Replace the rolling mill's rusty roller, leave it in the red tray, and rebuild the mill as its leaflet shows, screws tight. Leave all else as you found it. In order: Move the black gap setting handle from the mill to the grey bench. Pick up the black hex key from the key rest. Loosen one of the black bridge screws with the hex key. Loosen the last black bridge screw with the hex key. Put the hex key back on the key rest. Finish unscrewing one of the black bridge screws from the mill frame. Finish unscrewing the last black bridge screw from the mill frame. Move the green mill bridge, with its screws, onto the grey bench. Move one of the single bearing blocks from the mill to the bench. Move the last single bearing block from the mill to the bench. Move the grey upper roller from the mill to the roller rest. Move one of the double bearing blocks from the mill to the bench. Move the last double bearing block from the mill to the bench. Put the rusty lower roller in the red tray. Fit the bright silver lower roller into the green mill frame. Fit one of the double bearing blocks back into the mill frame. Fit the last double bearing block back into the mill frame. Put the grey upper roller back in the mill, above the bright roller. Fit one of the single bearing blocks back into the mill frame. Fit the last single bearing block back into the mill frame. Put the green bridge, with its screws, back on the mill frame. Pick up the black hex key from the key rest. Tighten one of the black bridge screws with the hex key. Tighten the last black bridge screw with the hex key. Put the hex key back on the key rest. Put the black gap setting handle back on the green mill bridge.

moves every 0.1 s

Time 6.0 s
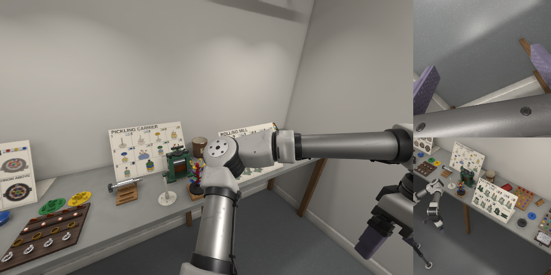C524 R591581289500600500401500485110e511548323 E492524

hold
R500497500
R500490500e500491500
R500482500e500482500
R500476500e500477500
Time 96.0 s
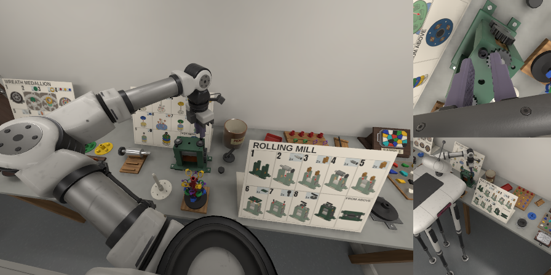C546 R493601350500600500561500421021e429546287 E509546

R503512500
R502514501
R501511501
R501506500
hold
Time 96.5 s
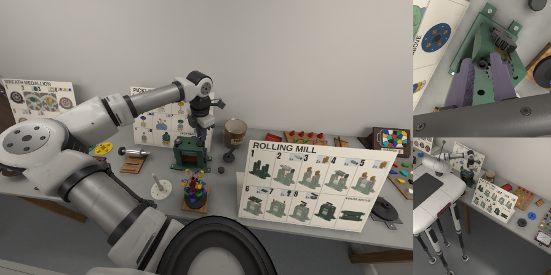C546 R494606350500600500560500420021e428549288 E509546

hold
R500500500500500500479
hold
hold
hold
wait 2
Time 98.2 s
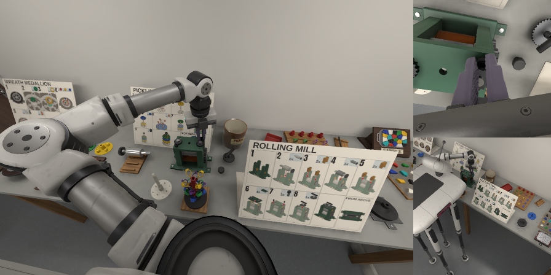C546 R494606351500600500593500536010e429548288 E509546

R501500500500460499500e501496499
R501500500500474500500
hold
hold
hold
R501500500500500500510
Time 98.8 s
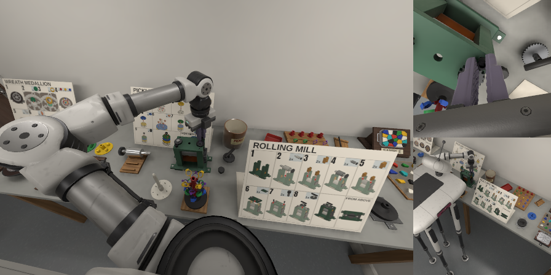C546 R494607351499600500578500563010e429547288 E509546

R501500500500500500509
hold
R501500500500501499500
hold
hold
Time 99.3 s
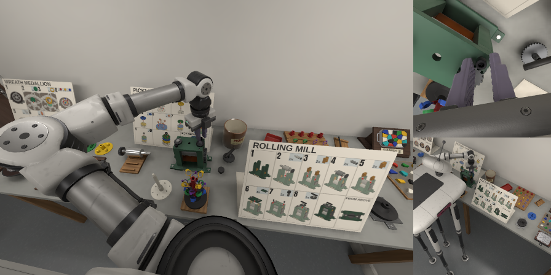C546 R494607351500600500578500563019e429547288 E509546

R499496499500502500500
R497488499500504500500
R495486498500507500500
R493490497500513500500
R492494496500517500500
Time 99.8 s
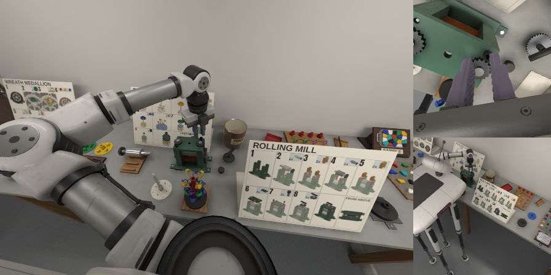C546 R492602350500600500584500554019e428546286 E509546

R491496496500518500500
R490496497500518500500
R489496496500518501500
R490496496500519501500
R490496496500519500500
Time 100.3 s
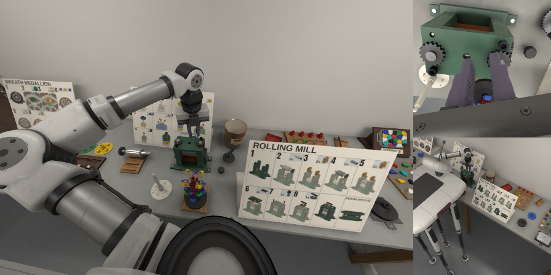C546 R487599347500600500598500519019e425549282 E509546

R489497496500518500500
R488498495500518500500
R488499495500518500500
R488500495500518500500
R489501495499518500500
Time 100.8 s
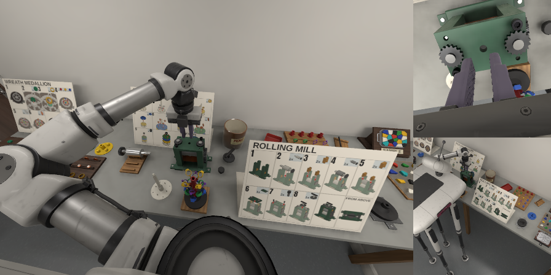C546 R481599345500600500599500486019e422554278 E509546

R490501496499518501500
R491501497500518501500
R492501497500519500500e497498491
R492501496500518500500e498494489
R491501496500518500500e497499490
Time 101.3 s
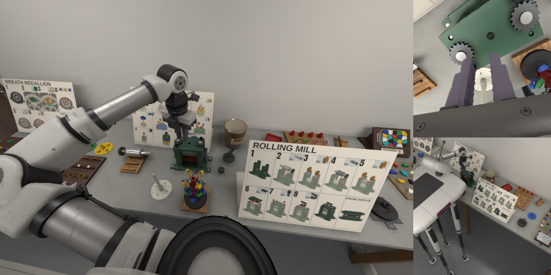C546 R476599343500600500589500454019e420555274 E509546

R491502496500518500500
R490502497500518500500
R490503496500518500500e497503492
R491503496500518500500e498495489
R492502496500516500500e499493490
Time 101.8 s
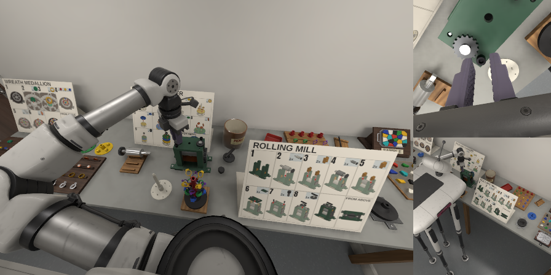C546 R471601341500600500569500427019e418556269 E509546

R493502497500513500500
R495502498500508500500
hold
hold
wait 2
R501506500
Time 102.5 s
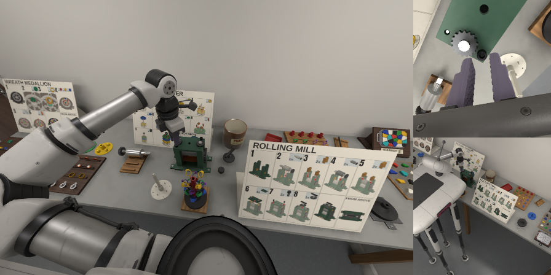C546 R469601340500600500561500421019e417557267 E509546

R501511500
R500513500
R500511501
R500506501
R500502500
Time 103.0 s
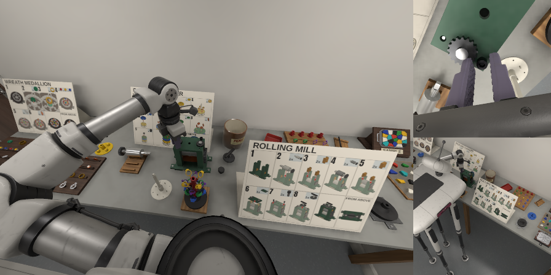C546 R470606340500600500561500421019e417559267 E509546

hold
R500500500499500500481
hold
hold
hold
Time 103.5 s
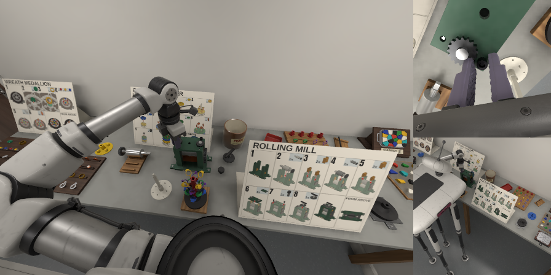C546 R469607340500600499561499421011e417559268 E509546

hold
hold
R500500500500491500500
R500500500500474500500
R500500500501461500500
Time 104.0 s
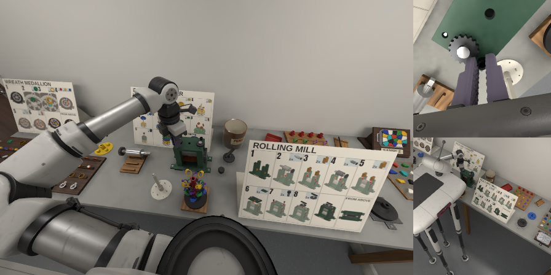C546 R470607340500600499574500432010e417557267 E509546

R500500500500457500500
R501500499500456500500
R501500499500456500500
R501500499500457500500
R501500500500457500500
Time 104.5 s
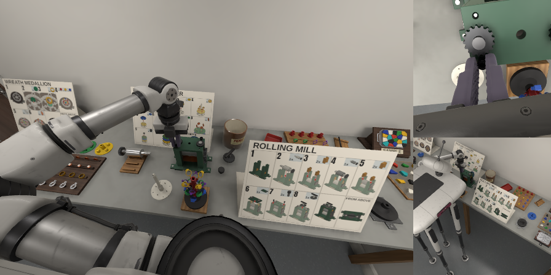C546 R469606340500600500600500506010e419549265 E509546

R501500499500456500500e501500501
R501500499500456500500
R502501500500466500500e500499500
R502500500500483500500
hold
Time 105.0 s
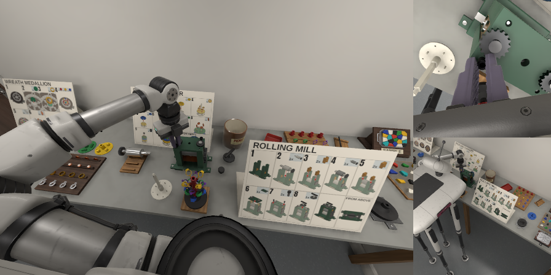C546 R469606341499600500577501564010e420547265 E509546

hold
R502500500500501499510
R502500500500501499509
hold
hold
hold
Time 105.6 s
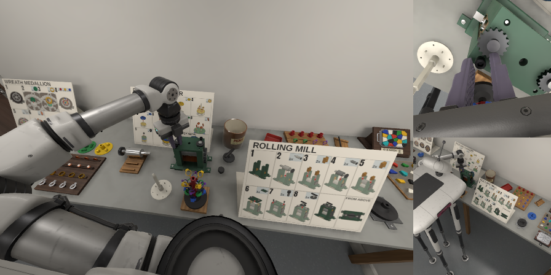C546 R470606340500600500577500564019e420547265 E509546

hold
R500499500
R501492500500498500500
R503485501500495500500
R506485502500490500500e502498505
R508490503500485500500e501505510
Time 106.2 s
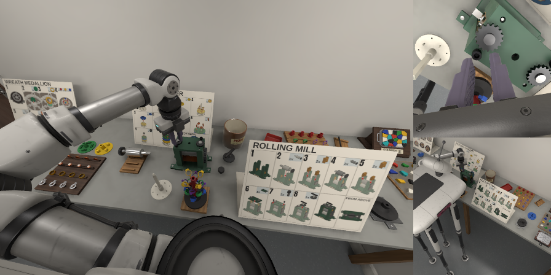C546 R471601341500600500570500571019e421546266 E509546

R509493504500483500500e502502510
R510494505500482500540e504495509
R511496504500482500540e503499510
R511499504500482500540e502506513
R510502505500482500540e502505511
